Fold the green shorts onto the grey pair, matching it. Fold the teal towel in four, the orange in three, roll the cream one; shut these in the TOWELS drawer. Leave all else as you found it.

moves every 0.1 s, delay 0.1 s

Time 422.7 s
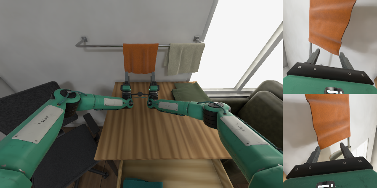C542 R523609422500443582500418443069e582598320 L474608422500443582500582557068e420583326 E500542

hold
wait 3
R500498502 L499499502
R500498505 L499499505
R500498508 L500499508
R500499510 L500498511
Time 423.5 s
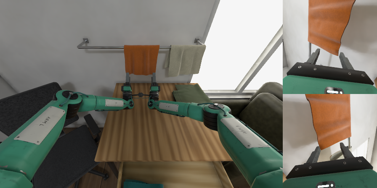C542 R523609424500443582500418443069e582598320 L474608424500443582500582557068e421584326 E500541

R500498512 L500498512
R500498513 L500498513
R500498514 L499499514
R501498514 L499499513
R500498513 L500499512
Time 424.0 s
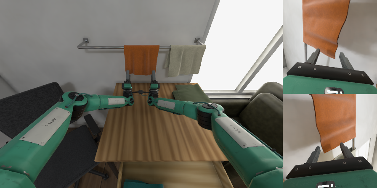C542 R523608432500442582500418442069e574598321 L474608432500443582500582557068e427587326 E500541

R500498511 L500498511
R500499508 L500498509
R501499506 L499498506
hold
hold
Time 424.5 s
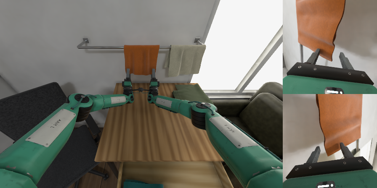C542 R524608437500443582500418443069e568598321 L473607437500443582500582557068e431588325 E500541

hold
R500498499501500500490 L500498499501500499490
R500498499
L501499498500500500500
L500499498
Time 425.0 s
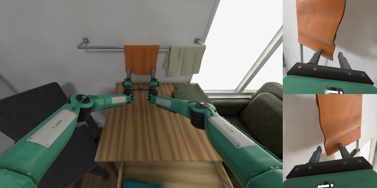C542 R524608437500442581500419442059e568598321 L474607437499442582500582558058e432589325 E500541

hold
R500498498500500500488 L500499498500500500488
hold
hold
R501499498500500499488 L500498498500500500489
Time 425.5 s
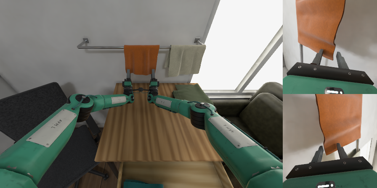C542 R524608437500442582500418442047e568598321 L474608437499442582500582558046e432589325 E500541

hold
R500498498500500500500
R499498498500500500490 L500499499500501500488
hold
hold
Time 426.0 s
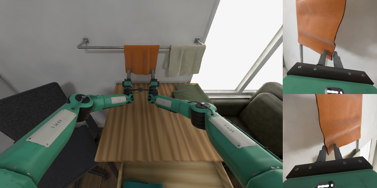C542 R523608437500442582500418442025e568598322 L474607437500443582501582557024e432589325 E500541

hold
R501498499500500500487 L500498498500499500490
L499498498500499500490
L500498498500500500497
R500499498
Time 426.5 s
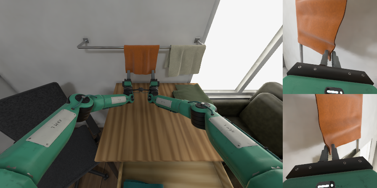C542 R524608437500442582500418442012e568598322 L474607437499443582500582557010e432589325 E500541

hold
R500499498500500500488 L500499498501500500495
L500499498501500500495
hold
hold
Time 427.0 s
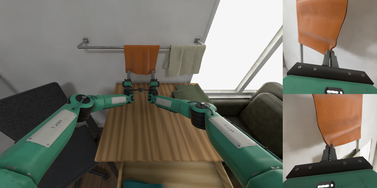C542 R524608437500442582500418442003e568598321 L474608437500442582500582558004e432589325 E500541

hold
hold
hold
hold
hold
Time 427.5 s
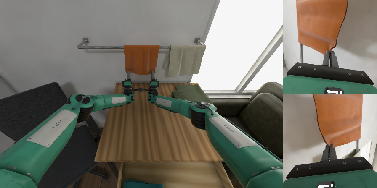C542 R524608437500442582500418442003e568598322 L474608437500442582500582558004e432589325 E500541

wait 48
R500498498
R500498497 L500498498
hold
hold
R500498498 L500498498
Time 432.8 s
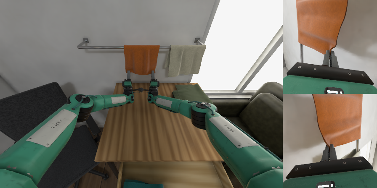C542 R524608437500442582500418442003e569598321 L474607437500442582500582558004e432589325 E500541

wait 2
R500497498500500501500 L500500497499500500500
R500497497499500501500 L500501496498500500500
R500495494498500500500 L499498493497500501500
R501494490496500500500 L500495490496500501500e487488502
R501492487496500500500 L499493486496500500500e484485502
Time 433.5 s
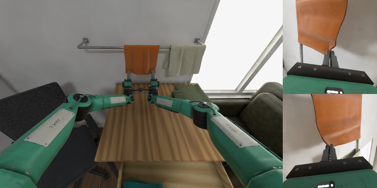C542 R523607436500444583500417444003e571597321 L474608436500445583500583555004e429587325 E500541

R500492484496500500500e521491499 L500493483496501500500
R500492482496500500500 L499491482495500500500
R501491480495500500500 L499490481495500500500
R501490479495500500500 L500489480496500500500
R501489479496500500500 L500490479496500500500
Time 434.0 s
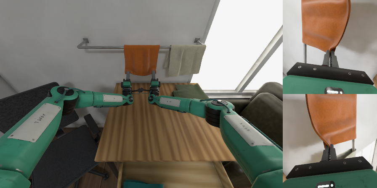C542 R524603427500452588500412452003e588593320 L474604427500453588500588547004e415577326 E500541

R501489479496500500500 L500489479495500500500
R501489479495500500500 L499488479495500500500e484486498
R500489480495499500500 L500487480495500500500e486485498
R500488481495499500500 L500487481495500500500e486486497
R501484482494500500500 L500484482494500500500e487486497
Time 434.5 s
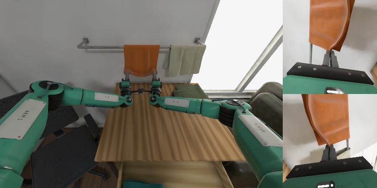C542 R524598417500460592501408460003e597590318 L474598417500461592500592539004e407570325 E500541

R501481482492500500500 L500481483493500500500e485482496
R500478483492500500500e514483499 L500478483493500500500e485480495
R501476483492500500500 L499477483492500500500e485479495
R500474483492500499500 L500474483492500500500
R500474483491500499500 L500473483492500500500
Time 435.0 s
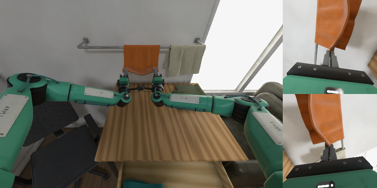C542 R524588407500474597501403474003e607581316 L473588407500475597500597525004e397558322 E500541

R501472483491500500500 L500472483491500500500
R501471484491500500500 L499471484491500500500e489476493
R500471484491500500500 L499471484491500500500e489474492
R500471484491500500500 L500471484492500500500e491475492
R500472484491500500500 L500472485492500500500
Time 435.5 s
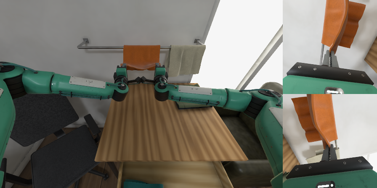C542 R524573399499490600500400490003e612571315 L473573399500491600500600509004e390545318 E500541

R501472485492501500500e504478500 L500471486492500500500
R501472487492501500500e501476501 L500471487491500500500
R500472488491500500500 L499471488491500500500
R500471489491500500500 L499471489491500500500
R500469490491500500500 L500469490492500500500
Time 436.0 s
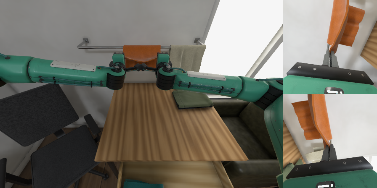C541 R524560393500505600500400505003e614561315 L473560393500506600500600494004e387535314 E500541

R500470490491500500500 L500470490492500500500e499476491
R500470490491500500500 L500470491491500500500
R501470489491500500500 L500469490491500500500
R500470489491500500500e497476499 L500470490491500500500
R500472490492500500500 L500472490492499500500
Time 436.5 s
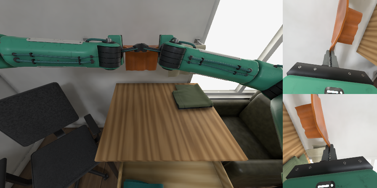C541 R524543387500523597500403523003e613546315 L473543388501523597500597477004e385521307 E500541

R500473489492500499500 L500473489492499500500
R501476488491500500500 L500475489491500501500
R501477487491500500500 L500476488491500500500
R501481486492500500500 L500480486492500500500e502486492
R501484484492500500500 L500484484493500500500
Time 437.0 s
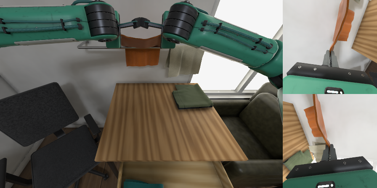C541 R524530382500537593500407537003e611537314 L473530382500539592500592461004e386512303 E500541

R501485483492500500500 L501486483493500500500
R501486482492500500500 L501486482492500500500
R502487481492500500500 L501487481492500500500
R502488481493500499500e498487497 L501487481493500500500
R502488480493500499500 L501489481493500500500
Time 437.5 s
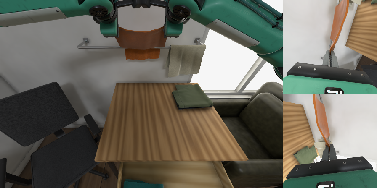C541 R525523373499550586500414550003e609530313 L474522373500551586500586449004e386507299 E500541

R502490480492501500500 L502489480493499500500
R502492481492501500500 L502492481492499500500
R502495482493500500500e501487494 L502494482492500500500
R503500482494500500500e507485490 L503500482494500500500
R505505481494500500500e508491491 L505505482495500500500
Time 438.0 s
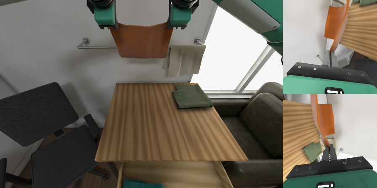C541 R526519363500561579500421561003e610523310 L475518364500562578500578438004e387503297 E500541

R506509482494500500500e510494491 L506509482495500501500e503497500
R507512483494500500500e512494489 L506512482494500501500e503498500
R507514482495500500500e511497491 L507514481494500500500e503500502
R508515481495500500500e511503494 L507515481495500500500e503501503
R507515482495500500500e511500493 L507515482495500500500
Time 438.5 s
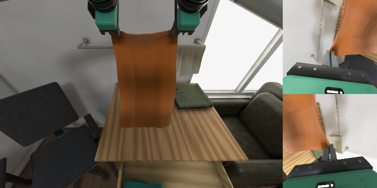C541 R529524355500568573500427568003e614520306 L478524356500569573500573431004e389502297 E500541

R507515483495500500500e512496489 L507515483495500500500
R506514485495500500500e510498491 L506514485495500500500
R506513486495500500500 L505513486495500500500
R505510488495500500500 L504510488496500500500
R504508491496500499500 L503508490497500500500
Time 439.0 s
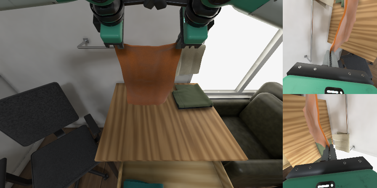C541 R533533347499574567500433574003e620520301 L481532347500575566500566425004e391502299 E500541

R502504494 L502504494498500500500
R500500497499500500500
R499499498
hold
hold
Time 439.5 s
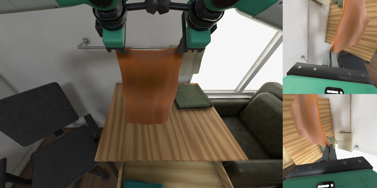C541 R534535345500577564500436577003e621521301 L482534345500577564500564423004e391502300 E500541

hold
hold
R499500499
hold
hold
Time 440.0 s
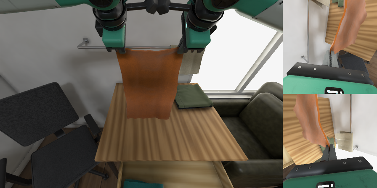C541 R533535345500576564500436576003e621521301 L482534345500577564500564423004e391502300 E500541

hold
hold
hold
hold
hold
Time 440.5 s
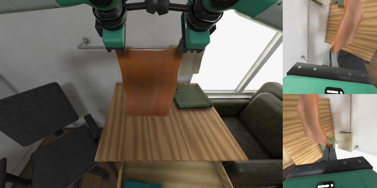C541 R533535345500576564500436576003e621521301 L482534345500577564500564423004e391502300 E500541

hold
hold
hold
hold
hold
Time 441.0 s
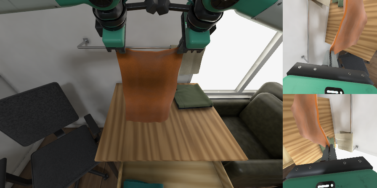C541 R533535345500576564500436576003e621521301 L482534345500577564500564423004e391502300 E500541

hold
hold
hold
hold
B495496500
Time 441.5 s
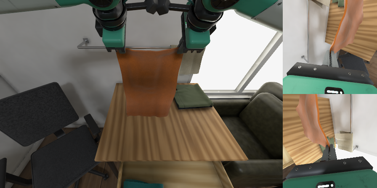C541 R533535345500576564500436576003e621521301 L482534345500577564500564423004e391502300 E500541

B486490500
B476483501
B467477501
B459471501
B454467501
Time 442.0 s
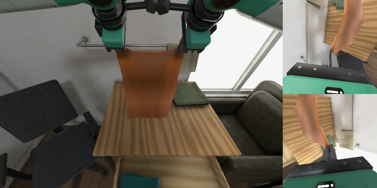C542 R534535344500577564500436577003e623520298 L482534345500577564500564423004e393502296 E500541

B449463501
B447462501
B447462501
B449463501
B453467501
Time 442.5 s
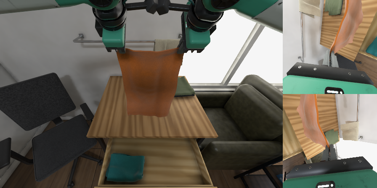C541 R533535345500576564500436576003e621521301 L482534345500577564500564423004e391502299 E500541

B458471500
B465475500
B474481501
L498500500 B484489501
hold
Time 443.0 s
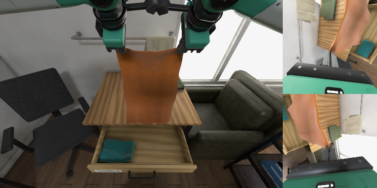C541 R533535346500576565500435576003e620521302 L482534346500577564500564423004e390503301 E500541

hold
hold
hold
hold
hold
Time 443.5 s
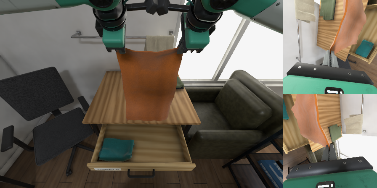C542 R533535345500577564500436577003e621521301 L482534345500577564500564423004e392502299 E500541

hold
hold
hold
hold
hold
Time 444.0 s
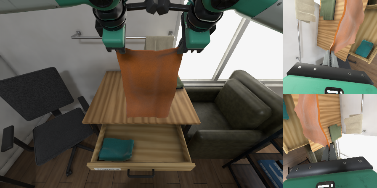C541 R533535345500577564500436577003e621521301 L482534345500577564500564423004e391502299 E500541

hold
E493506
E477520
E464531
E466530
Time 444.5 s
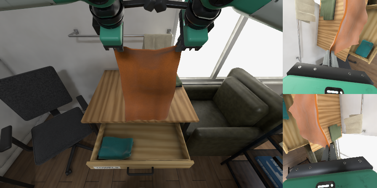C544 R528534347497576564496436576003e617520307 L476533345497577564503564423004e388501295 E497544

hold
hold
hold
hold
hold
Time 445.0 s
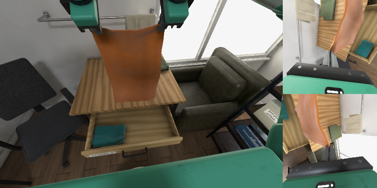C549 R516532350490576564489436576003e609518320 L465531343491577563511564424004e382500285 E492549

hold
hold
hold
hold
hold
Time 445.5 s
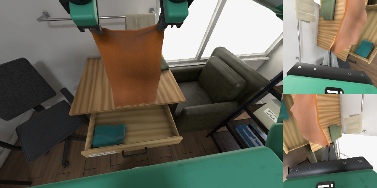C549 R516532350490577564489436576003e609518320 L465531343491577563511564424004e382500285 E491549

R502504499498500500500 L502504499498500500500
R505509500496500499500 L505510500496500499500
R508514501495500499500 L508515501495500499500
R509517502495500499500 L510517502495500499500
R511519502494500499500 L511520502495500499500
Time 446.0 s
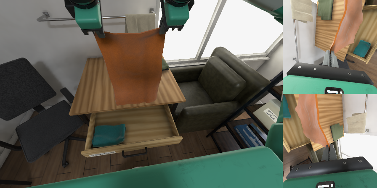C549 R518537351491580559488440579003e611522320 L468536344491581559512559420004e384502289 E491549

R512521502494500499500 L511521501495500499500
R512523502494500499500 L512524502494500499500
R513525502493500499500 L513525502494500499500e512509515
R514526503493500499500 L514527503493500499500e513509515
R514527503493501499500 L515527503493501499500
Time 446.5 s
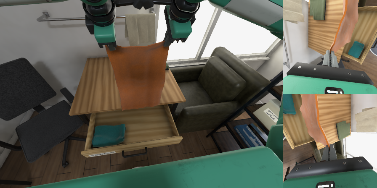C549 R525550353492587550488450586003e617530318 L474549346493586550513550415004e390506296 E491549

R514527503493500499500 L515528503493501499500
R514527503494500499500 L514528502494500499500
R514526502494500498500e511513495 L513527502494500499500
R513525502493500498500e510510495 L513525502494500499500
R512523502493500499500 L512524502494500499500
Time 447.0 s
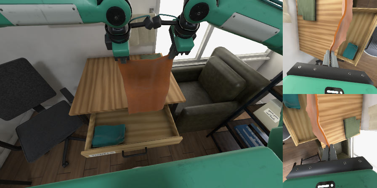C549 R532564355495592539487461591003e623537316 L482564348494592539513539409004e396513304 E491549

R511522502494501499500 L511523502494500499500
R510520502494500499500 L510521502494500499500
R509517501495500499500 L509518501495500499500
R507514500495500499500 L508514500496500499500e508508507
R505510499496500499500 L506510499496500499500e506506505
